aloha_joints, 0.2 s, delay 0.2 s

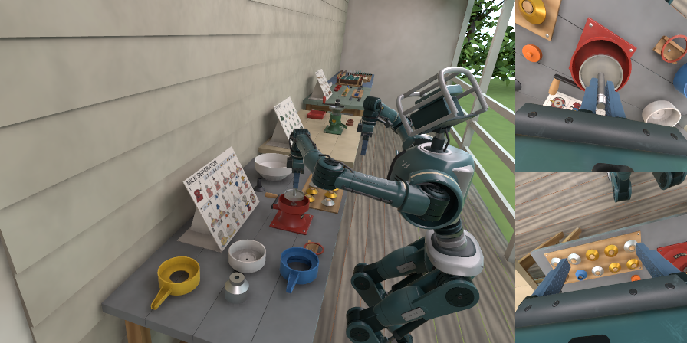R joints 120 78 -81 131 -58 114 -120, 269 -302 1001, 0 0 -100, 0 100 0, 110. L joints 99 10 -89 73 98 -95 80, 507 7 904, 0 0 -100, -28 96 0, 13. Torso joints 261. Base. Camera 245 1236 1497, 30 -86 -40, -94 -35 4
[1.727, 0.180, -1.558, 1.281, 1.703, -1.655, 1.391, 0.12, 2.093, 1.368, -1.411, 2.291, -1.013, 1.982, -2.089, 1.00, 0.261, 0.000, 0.000, 0.000]

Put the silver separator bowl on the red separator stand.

[1.727, 0.183, -1.584, 1.288, 1.709, -1.628, 1.392, 0.00, 2.094, 1.368, -1.411, 2.291, -1.012, 1.982, -2.089, 1.00, 0.261, 0.000, 0.000, 0.000]
